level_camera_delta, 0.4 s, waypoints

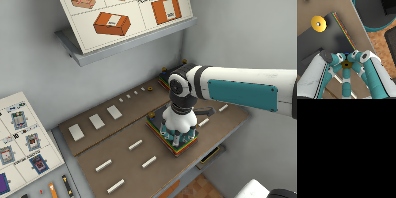R 92 531 348, 0 100 0, -75 0 -66, 20, tips 0 -17 147, 16 -5 146, 11 15 147, -10 14 146, -17 -5 146. Base. Camera 648, -1 70 71, 100 1 0

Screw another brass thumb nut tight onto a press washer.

R499507500500500500485t500519489i476506485m484478483r514478484l522510485 B500500500
